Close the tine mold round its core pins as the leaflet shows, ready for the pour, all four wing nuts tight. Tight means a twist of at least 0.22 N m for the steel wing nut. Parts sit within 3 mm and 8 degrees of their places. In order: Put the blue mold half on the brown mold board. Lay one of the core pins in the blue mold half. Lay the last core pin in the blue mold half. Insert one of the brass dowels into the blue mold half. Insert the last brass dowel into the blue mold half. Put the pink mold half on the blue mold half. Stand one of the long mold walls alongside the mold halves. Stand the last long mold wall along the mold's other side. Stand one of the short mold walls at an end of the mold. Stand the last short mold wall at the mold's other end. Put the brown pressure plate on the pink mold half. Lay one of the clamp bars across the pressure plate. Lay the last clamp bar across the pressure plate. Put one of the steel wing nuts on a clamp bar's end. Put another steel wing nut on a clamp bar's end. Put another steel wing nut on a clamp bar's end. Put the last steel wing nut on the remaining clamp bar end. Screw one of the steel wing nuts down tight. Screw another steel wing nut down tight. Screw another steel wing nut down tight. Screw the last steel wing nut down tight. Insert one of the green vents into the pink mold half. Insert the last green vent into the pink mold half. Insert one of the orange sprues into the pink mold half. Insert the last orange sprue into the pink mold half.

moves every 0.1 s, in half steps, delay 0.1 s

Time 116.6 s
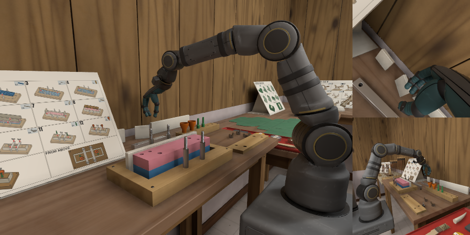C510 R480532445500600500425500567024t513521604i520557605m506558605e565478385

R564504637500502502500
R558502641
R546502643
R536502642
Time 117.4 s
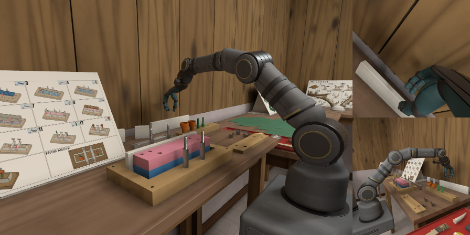C510 R496534492500600499426501567024t513521604i520557605m506558605e560493411

R501528510
hold
hold
hold
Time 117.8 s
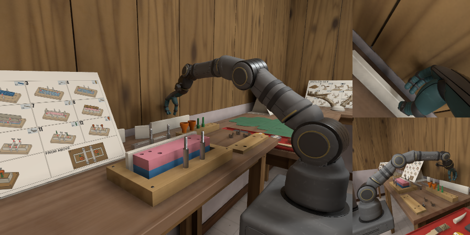C510 R496539496500600500426500567024t513521604i520557605m506558605e559496414

hold
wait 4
R500512500
R500524500
R500534500
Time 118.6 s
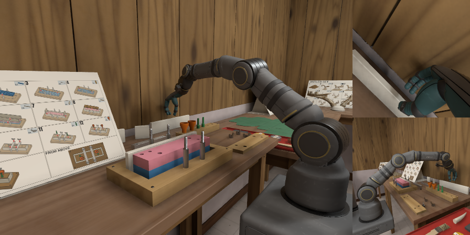C510 R496540496500600500426500567024t513521604i520557605m506558605e559496414

R500534500500500498500
R500522500e492502495
Re492502495
R500502500
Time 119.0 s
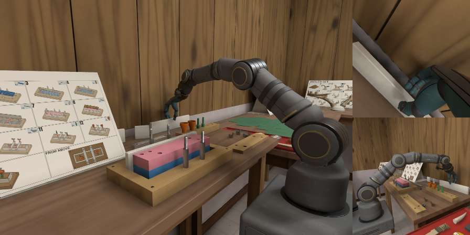C510 R496545496500600500426500567024t513521604i520557605m506558605e558496414

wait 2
Rt500502500i500498500m500498500
Rt500504500i500496500m500496500
Rt500504500i500496500
Rt500504500i499495500m500496500
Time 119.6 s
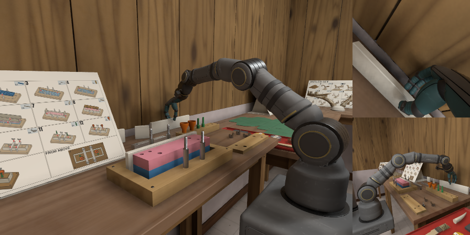C510 R496546496500600500426500567020t513523604i521556605m506556605e558496414

Rt500503500i499495500m500496500
Rt500503500i500495500m500496500
Rt500503500i500495500m500496500
Rt500504500i500498500m500496500
